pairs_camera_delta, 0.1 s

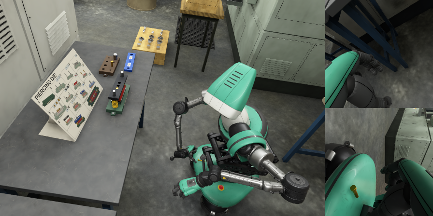R 256 369 1809, 70 55 46, 9 -70 71, 71, tips 15 -13 123, 15 104 124, 6 43 74, -10 40 66, -22 39 60. L 105 419 1158, -11 70 71, 98 -2 18, 54, tips 15 -12 124, 24 -81 126, 6 -82 126, -10 -40 66, -21 -39 59. Base. Camera 1849, 11 -70 -70

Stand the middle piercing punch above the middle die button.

R: position x=+3 y=+5 z=+5 rotation rx=-0.1 ry=-0.3 rz=+0.3 grip=+1 thumb thumb_x=+0 thumb_y=+0 thumb_z=+0 index index_x=+0 index_y=+3 index_z=-1 middle middle_x=-1 middle_y=+0 middle_z=+0 ring ring_x=+0 ring_y=+0 ring_z=+0 little little_x=+0 little_y=+0 little_z=+0 | L: position x=+0 y=+0 z=+0 grip=+1 thumb thumb_x=+0 thumb_y=+1 thumb_z=+0 index index_x=+0 index_y=+0 index_z=+0 middle middle_x=+0 middle_y=+0 middle_z=+0 ring ring_x=+0 ring_y=+0 ring_z=+0 little little_x=+0 little_y=+0 little_z=+0 | base forward=+0 left=+0 turn_left=+0.0
